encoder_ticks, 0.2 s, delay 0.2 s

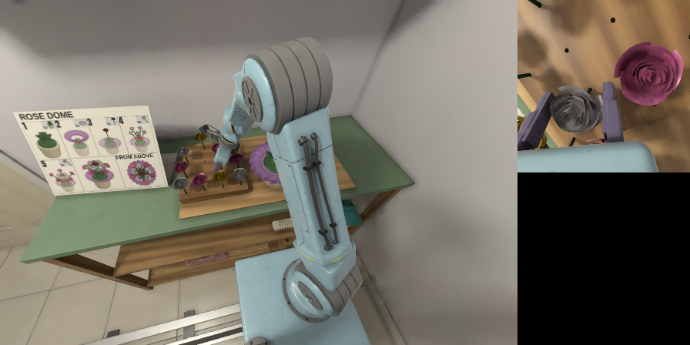R joints -27 24 -13 113 36 45 76, 516 209 872, 13 42 -90, 95 -32 -1, 59. Torso joints 387. Camera 14 168 1369, 62 -13 -77, -21 -98 0
1741,2326,1897,3330,2456,2555,2913,59,387

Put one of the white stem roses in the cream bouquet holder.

1741,2328,1901,3337,2469,2539,2905,45,386
